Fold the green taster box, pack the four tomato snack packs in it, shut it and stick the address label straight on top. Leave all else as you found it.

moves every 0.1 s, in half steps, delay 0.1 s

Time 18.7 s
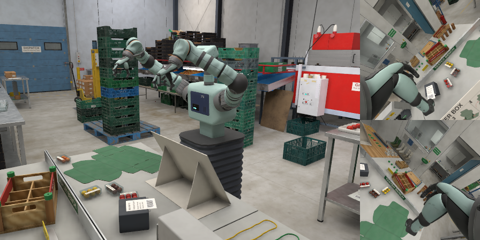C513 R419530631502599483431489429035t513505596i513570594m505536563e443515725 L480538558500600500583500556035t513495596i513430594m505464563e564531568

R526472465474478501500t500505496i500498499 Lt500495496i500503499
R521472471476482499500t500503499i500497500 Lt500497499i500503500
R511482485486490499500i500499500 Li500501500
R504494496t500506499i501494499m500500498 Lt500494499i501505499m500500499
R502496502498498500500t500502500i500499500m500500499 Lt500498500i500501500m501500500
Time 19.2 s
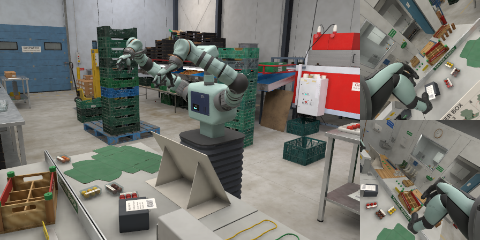C513 R424524622506594467442476422025t513513591i513565592m505536563e441518724 L480538559500600500583500556025t513487591i513435592m505464563e564531568

Rt500504499i501495499 Lt500496499i501505499m500500499
Rt501508498i502490497m500500498 Lt501492498i502509497m500500497
R502498504t500499500i500499500m500500501 Lt500501500i500501500m499500500
Ri499504501 Li499496501m500500501
R502498504 L502494504
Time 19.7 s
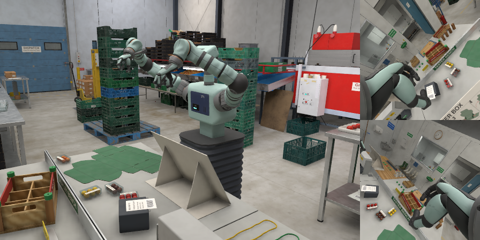C513 R425524622506594466443476422015t514519590i515558590m505536561e441518724 L480537559500600500583500556016t514481590i515442590m505464561e564531568

R502496506 L502492506
Li500499500
hold
hold
B500498501
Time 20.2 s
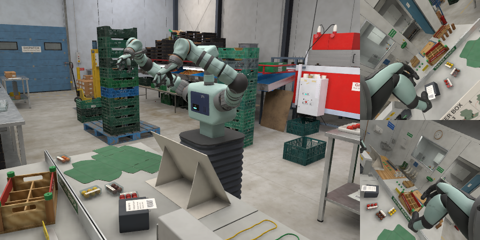C513 R425524623506594466443476422022t513515590i513563591m505536563e441518724 L480537559500600500583500556022t513485590i514437591m505464562e564531568

B499492504
B497482509
B495471514
B494462519
B494454524
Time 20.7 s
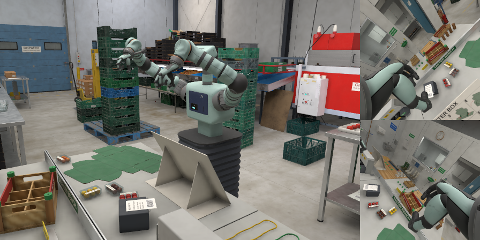C513 R423524628508594467446476419022t513515590i513563591m505536563e434518732 L481537567500600500581500559022t513485590i514437591m505464562e563531580

B493446527
B492441530
B491438532
L502498500 B491436532
B492436532
